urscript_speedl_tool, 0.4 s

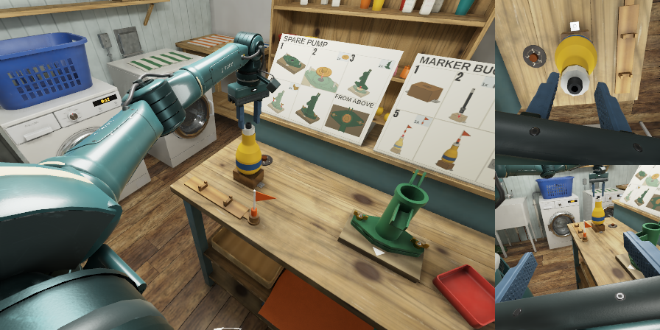R 369 283 -35, -63 7 77, 76 -16 63, 110. L 5 350 623, 1 100 0, -83 1 -56, 46. Base. Head 36 40. Camera 598, 0 64 77, 100 0 0

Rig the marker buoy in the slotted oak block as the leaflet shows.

speedl(in_tool([0.000, 0.000, 0.000, 0.00, 0.00, 0.00]), a=5) # right
rq_move(0) # right
speedl(in_tool([0.145, 0.071, -0.042, 0.19, 0.16, -0.57]), a=5) # left
rq_move(148) # left
set_base([0.000, 0.000, 0.000])
set_head([0.00, 0.00])
